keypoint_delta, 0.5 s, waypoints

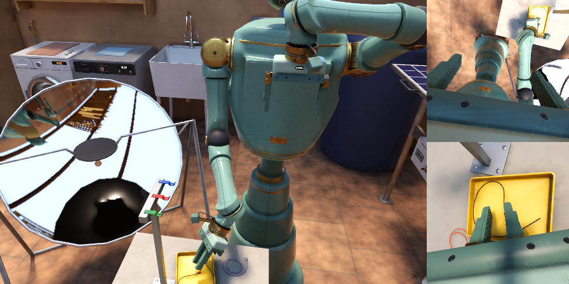R -46 849 625, -49 79 -36, -33 22 92, 21. L 191 319 668, 0 100 0, -99 0 15, 110. Camera 1688, 0 53 85, 100 0 0

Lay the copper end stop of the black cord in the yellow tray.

R499421500510493473490506526 L500500500
